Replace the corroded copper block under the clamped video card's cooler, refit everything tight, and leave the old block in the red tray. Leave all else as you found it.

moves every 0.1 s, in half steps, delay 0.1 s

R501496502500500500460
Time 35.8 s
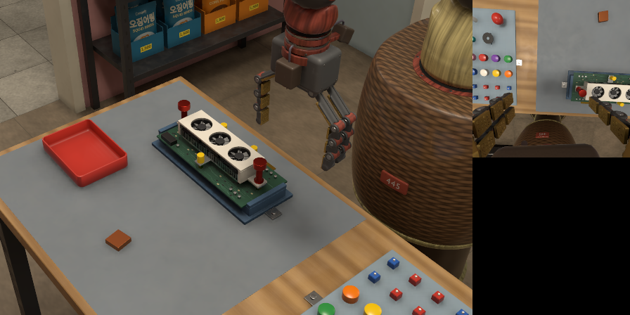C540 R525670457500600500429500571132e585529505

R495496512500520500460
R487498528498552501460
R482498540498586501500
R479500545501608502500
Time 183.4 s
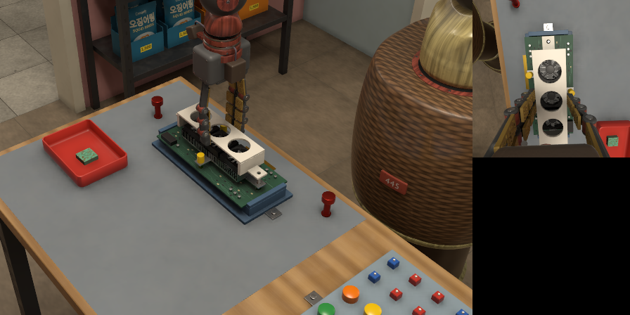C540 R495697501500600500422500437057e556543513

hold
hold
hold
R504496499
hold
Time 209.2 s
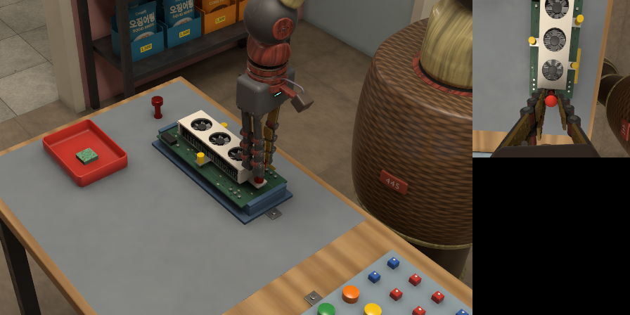C540 R513697480500600500584500554023e565540504

R502498501500626500500
R502498501498626501500
R502498501498624501500
R502498501498624501500
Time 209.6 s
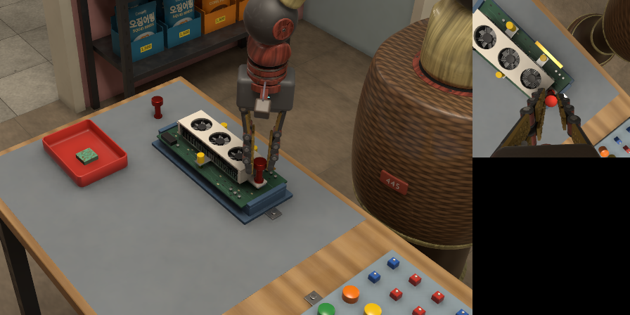C540 R513697480500600500596500471023e566540504

R502498501500618500510
R502498501500578500500
hold
R502496501500506500500
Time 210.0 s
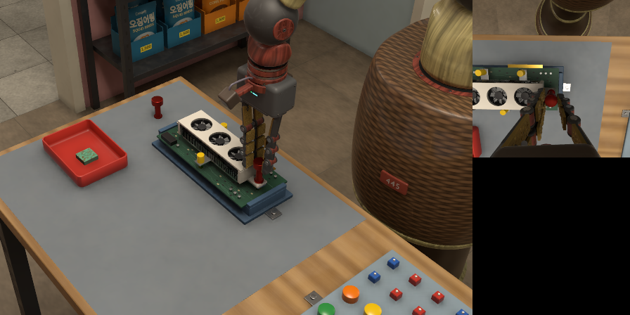C540 R513697480500600500566500425026e566540504

hold
R500496500
hold
hold
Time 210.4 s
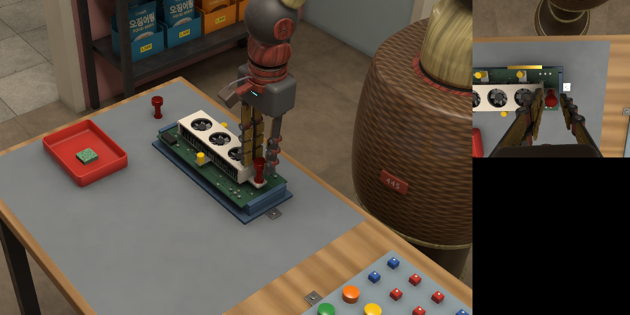C540 R513697480500600500566500424033e565540503

hold
R502498501500452500500
R502498501500404500500
R502496501500376500500
R502496501500374500500
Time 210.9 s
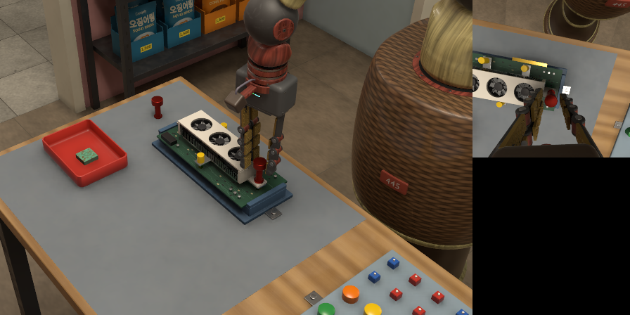C540 R513697480500600500585500448033e565540503

R501496502500374500500
R500498500500376500500
R500498500500376500500
R502498501502376499500
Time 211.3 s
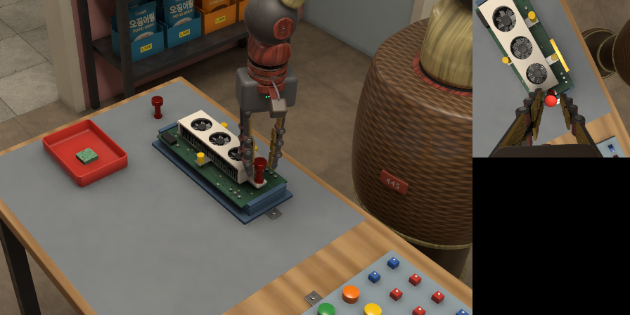C540 R513697480500600500591500542033e565540504

R502496501502374499500
R502496501500374500500
R502496501500374500500
R501498502500376500500
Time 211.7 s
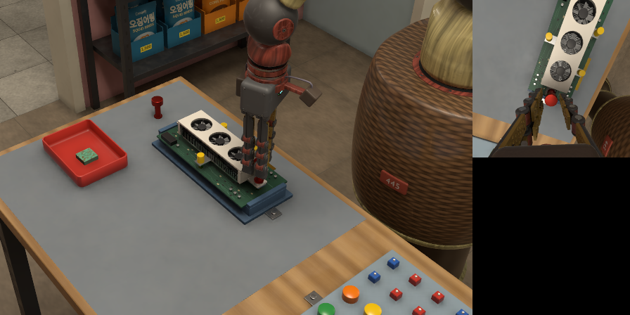C540 R513697480500600500537500593033e565540503

R500498500500376500500
R500498500500376500500
R502496501500374500500
R502496501500374500500
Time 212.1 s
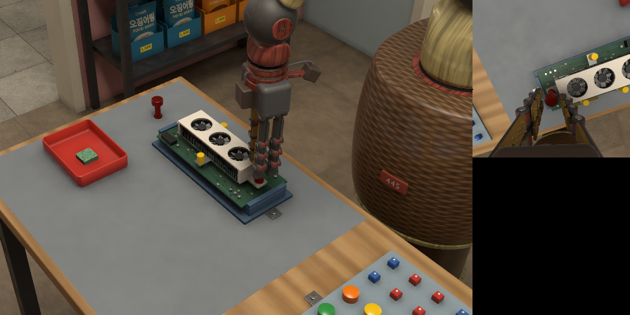C540 R513697480500600500453500588033e565540503

R502496501500376500500
R501498502501376502500
R501498502501376502500
R502498501500382500480
